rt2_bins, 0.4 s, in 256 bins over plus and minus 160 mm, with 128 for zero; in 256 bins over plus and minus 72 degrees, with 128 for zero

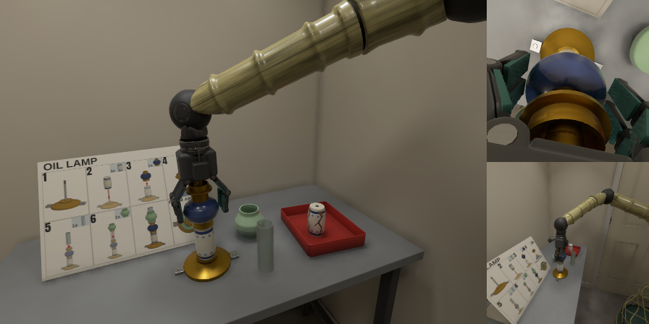R 841 -5 155, 0 1 -100, -2 -100 -1, 92. Base. Camera 352 82 422, 88 -36 -30, -39 -92 -5

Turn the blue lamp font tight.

0 128 128 127 128 128 128 83 128 128 128
